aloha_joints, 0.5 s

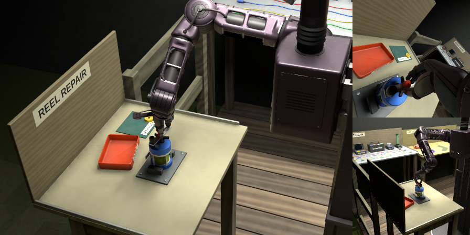R joints 104 -2 -132 95 85 -81 156, 474 -12 133, 0 0 -100, 49 -87 0, 15, tips 12 24 104, 20 52 105, 5 52 105, -9 34 55, -18 33 50. Torso joints 754. Base. Camera -99 1067 1075, 35 -73 -59, -92 -39 -6
[1.817, -0.034, -2.300, 1.660, 1.483, -1.405, 2.719, 0.18, 0.012, 0.024, 0.104, 0.020, 0.052, 0.105, 0.005, 0.052, 0.105, -0.009, 0.034, 0.055, -0.018, 0.033, 0.050, 0.754, 0.000, 0.000, 0.000]

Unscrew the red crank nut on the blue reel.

[1.818, -0.051, -2.306, 1.631, 1.525, -1.417, 2.734, 0.00, 0.012, 0.027, 0.104, 0.019, 0.046, 0.106, 0.005, 0.046, 0.105, -0.009, 0.034, 0.055, -0.018, 0.033, 0.050, 0.754, 0.000, 0.000, 0.000]
